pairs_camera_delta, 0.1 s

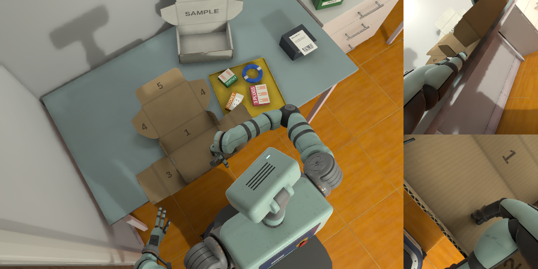R 78 104 1491, 32 66 69, -53 -48 70, 81, tips 14 -6 103, 17 89 104, 3 89 105. L -165 384 1464, 7 -7 100, -11 99 7, 25, tips 47 -87 62, 22 -120 81, 4 -129 86. Base. Camera 2256, -2 -34 -94

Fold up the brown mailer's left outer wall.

R: position x=+2 y=+2 z=+4 rotation rx=-1.1 ry=+1.1 rz=+0.0 thumb thumb_x=+1 thumb_y=+0 thumb_z=+1 index index_x=+0 index_y=+0 index_z=+0 middle middle_x=-3 middle_y=+7 middle_z=+0 | L: position x=+0 y=-1 z=+0 rotation rx=-0.1 ry=+0.0 rz=+0.0 grip=-1 index index_x=+0 index_y=+0 index_z=+0 middle middle_x=-1 middle_y=-1 middle_z=+0 | base forward=+0 left=+0 turn_left=+0.0
